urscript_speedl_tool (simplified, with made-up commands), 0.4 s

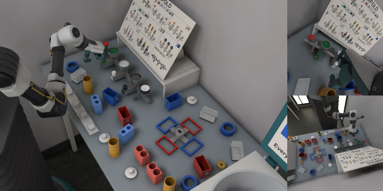R -218 1051 1175, -1 100 2, 89 -1 45, 34, tips 15 13 110, 15 81 111, 6 43 74, -10 40 66, -21 39 60. Base. Camera 1186, 0 74 67, 100 0 0

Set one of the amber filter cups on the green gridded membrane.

speedl(in_tool([-0.009, -0.016, -0.001, 0.00, -0.01, -0.03]), a=5)
rq_move(163)
set_thumb([0.000, 0.000, 0.000])
set_index([0.000, 0.000, 0.000])
set_middle([0.000, 0.000, 0.000])
set_ring([0.000, 0.000, 0.000])
set_little([0.000, 0.000, 0.000])
set_base([0.000, 0.000, 0.000])
